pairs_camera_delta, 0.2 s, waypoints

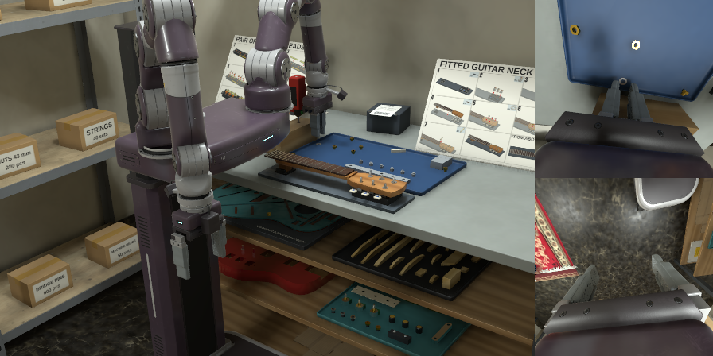R -134 169 1374, 5 92 39, 63 -33 70, 94. L 165 -152 2194, 5 92 39, -66 32 -68, 18. Base. Camera 767, -5 -92 -39

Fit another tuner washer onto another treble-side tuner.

R: position x=+0 y=+0 z=+0 | L: position x=+3 y=+9 z=+3 rotation rx=-0.1 ry=-0.9 rz=-0.4
